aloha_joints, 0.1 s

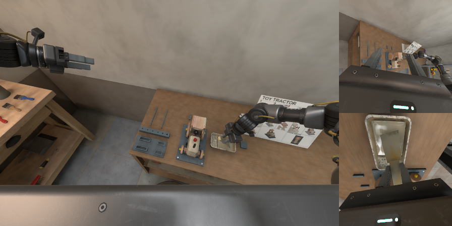R joints 68 50 -113 93 -44 -6 38, 435 -345 886, -2 21 -98, -100 -1 2, 25. L joints 91 73 -79 108 -42 24 -54, 557 316 1334, 44 -75 -50, -43 -66 61, 70. Torso joints 937. Base. Head 0 55. Camera 123 0 1622, 57 0 -82, 0 -100 0
[1.588, 1.282, -1.381, 1.893, -0.735, 0.415, -0.949, 0.64, 1.191, 0.873, -1.967, 1.616, -0.766, -0.097, 0.670, 0.22, 0.937, 0.000, 0.000, 0.000, -0.002, 0.959]

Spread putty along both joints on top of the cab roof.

[1.589, 1.283, -1.381, 1.896, -0.734, 0.414, -0.948, 0.64, 1.167, 0.865, -1.969, 1.595, -0.742, -0.112, 0.655, 0.12, 0.937, 0.000, 0.000, 0.000, -0.002, 0.959]
